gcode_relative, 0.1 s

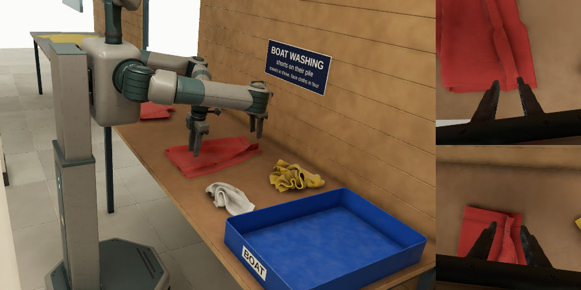R 753 -27 907, 23 19 -95, 1 -98 -19, 51. L 368 -103 897, -1 14 -99, 1 -99 -14, 38. Base. Camera -347 -1490 1611, 47 79 -40, 87 -49 8

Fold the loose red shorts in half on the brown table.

T1 G91 G1 X1.8 Y3.4 Z-7.9 A-2.2 B0.8 C0.0 S51.0
T2 G91 G1 X-1.8 Y6.0 Z-8.2 A-1.7 B0.0 C0.0 S38.1
